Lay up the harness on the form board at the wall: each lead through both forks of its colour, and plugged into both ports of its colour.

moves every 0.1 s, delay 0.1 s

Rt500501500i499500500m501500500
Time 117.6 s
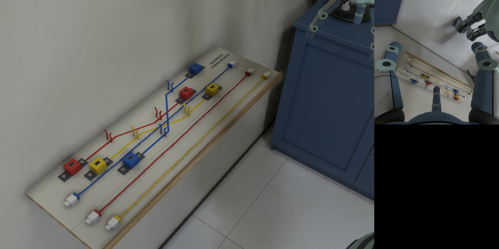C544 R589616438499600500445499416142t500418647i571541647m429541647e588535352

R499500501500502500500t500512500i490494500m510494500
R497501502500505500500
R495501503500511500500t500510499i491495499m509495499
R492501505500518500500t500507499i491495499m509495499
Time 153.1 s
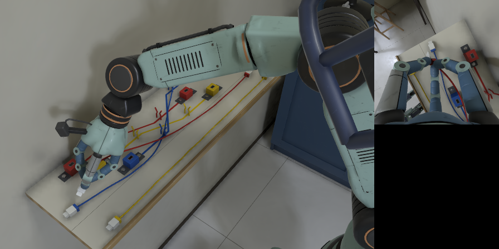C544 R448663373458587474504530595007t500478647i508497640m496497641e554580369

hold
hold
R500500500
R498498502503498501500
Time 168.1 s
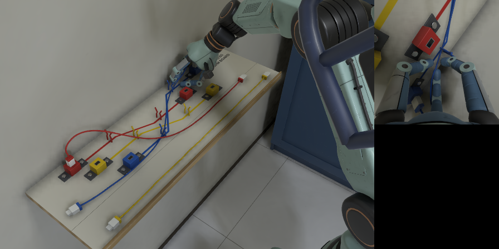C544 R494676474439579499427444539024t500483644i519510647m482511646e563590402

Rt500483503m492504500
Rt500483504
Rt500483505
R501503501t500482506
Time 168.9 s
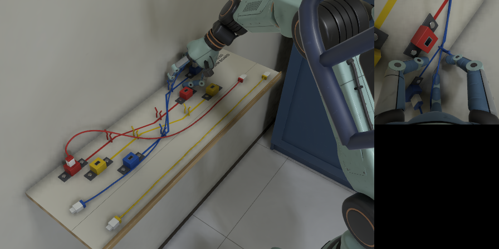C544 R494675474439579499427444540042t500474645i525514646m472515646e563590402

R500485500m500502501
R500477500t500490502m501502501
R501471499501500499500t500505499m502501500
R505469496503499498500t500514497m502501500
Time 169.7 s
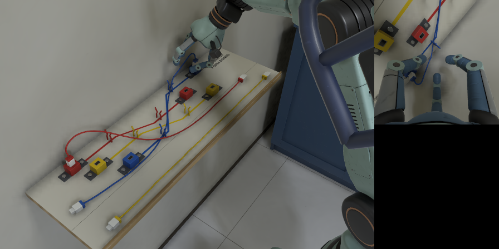C544 R500657470446584503421447530045t500469647i525515646m474516647e568582391

R543501485521482476500
R544504490522479472500
R541506496520478469500
R535506502518478467500
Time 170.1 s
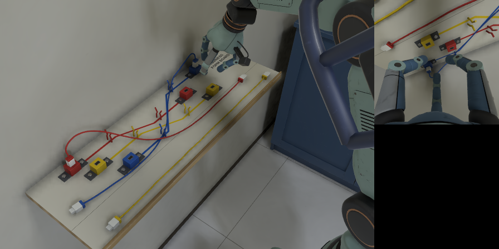C544 R518657464472594520404473493043t500471647i525515646m474515646e573575376

R527506507516478466500
R519507513514478465500
R513508516512479464500
R510512515510481464500
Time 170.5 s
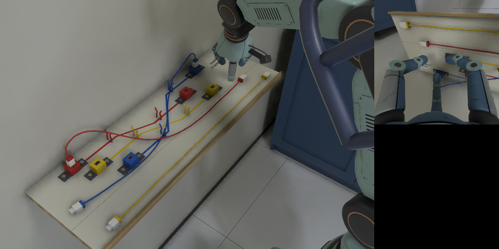C544 R532660467508591540412525461043t500471647i525515646m474515646e572574374

R508516512507484467500
R507519508505487472500
R507519505503491479500
R506516502502495486500
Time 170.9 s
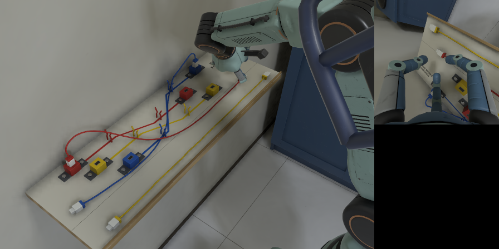C544 R537665473537575555446566447043t500471647i525515646m474515646e564579380

R504512500501497492500
hold
hold
hold
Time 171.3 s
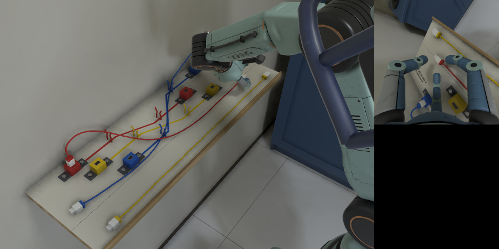C544 R539670474544568559459573446043t500471647i525515646m474515646e561581382

hold
hold
R500505502498500501500t500505500i496498500m504498500
R500511503496501503500
R500516504495501503500t500505500i496498500m503498500
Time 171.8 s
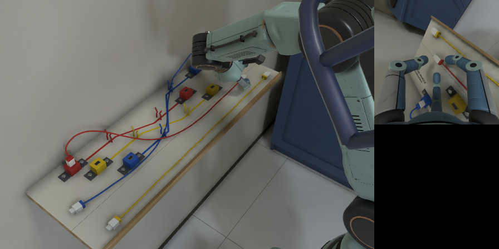C544 R539672474543570557458572444038t500473647i524514646m476514646e561581383

R500518504495501503500t500504500i496498500m504497500
R500516503i497498500
R500510501t500503499i497498499m503498499
R500507500t500510496i489496496m510496496
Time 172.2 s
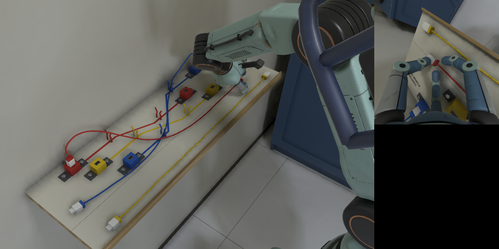C544 R538678475541574553455567441026t500478647i519508645m481508645e559583386

Rt500515493i482494492m517494492
hold
Rt500491504i509508506m492507506
Rt500488506i499500503m502500503
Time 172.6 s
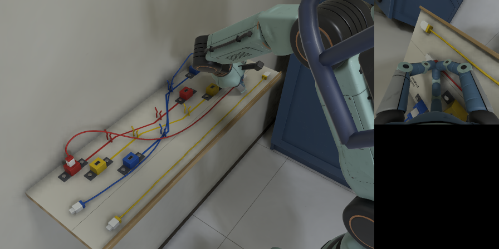C544 R539679475541574553455567441001t500489642i506503640m493503640e559584387

Ri483491488m516492489
Ri482491486m519491486
Rt500499500
hold
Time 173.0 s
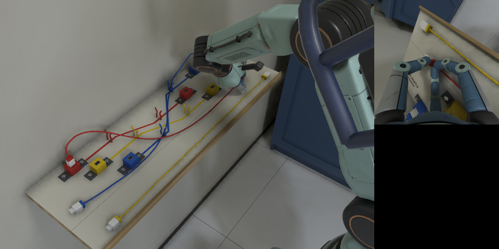C544 R538679475541574553455567441008t500477648i506498640m493499640e559584387

hold
hold
hold
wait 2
R500497500499500500500
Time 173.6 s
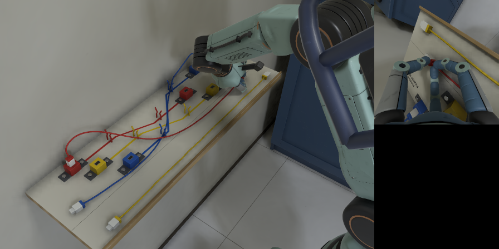C544 R539679475541574553455567441009t500476648i506498639m493498640e559584387

R500492500
R502484502497501501500
R504476504495502502500
R507468508493503503500
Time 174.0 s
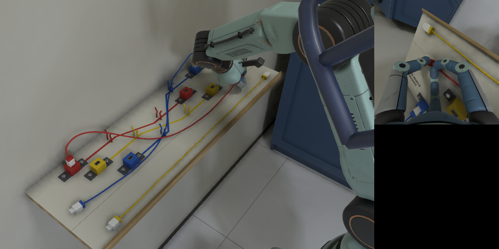C544 R539676475541576551454565440009t500476648i506498639m493498639e560583386

R509464511490505504500
R511462514486506505500
R511464517485507505500
R508471520485507505500
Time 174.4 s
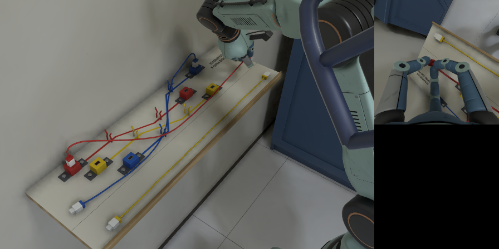C544 R542661479539585536446553434009t500476648i506498639m493498639e564582387

R504482522485507504500
R499495523487506503500
R496504522490505503500
R496507517493504502500
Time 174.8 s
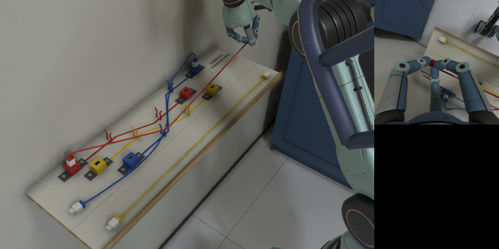C544 R543652487535593512436534430008t500477647i506500640m494500640e561591402

R499506512496503501500i484494488
R501504507498502500500
hold
R503500504501500499500
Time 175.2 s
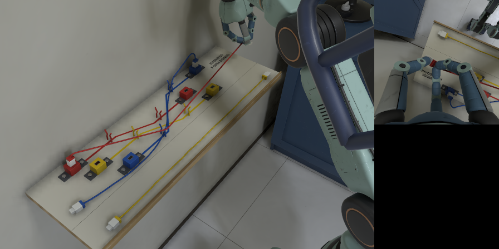C544 R541655491533594503433526431008t500477647i507502640m494502640e559601412

R503500503
hold
R503501503
hold
